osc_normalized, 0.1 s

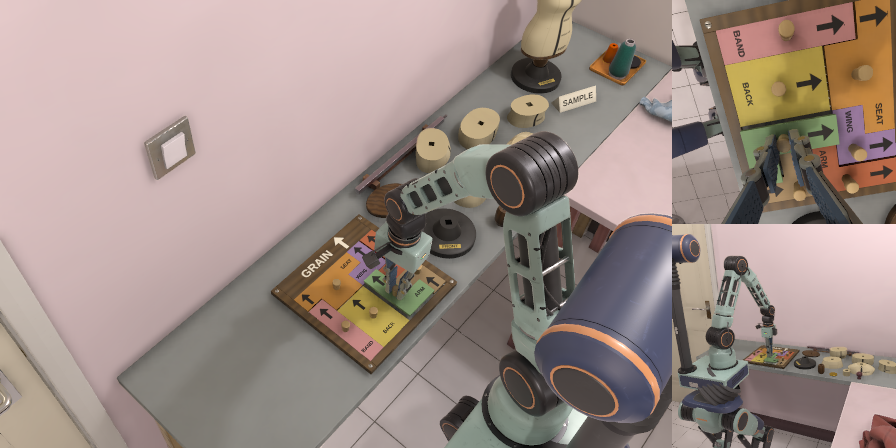R 382 -103 55, 1 0 -100, 100 5 1, 16. Base. Camera -40 602 1284, 40 -48 -78, -76 -65 0

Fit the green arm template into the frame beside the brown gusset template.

[-0.002, 0.002, -0.013, -0.004, 0.005, 0.001, 1.00, 0.000, 0.000, 0.000]
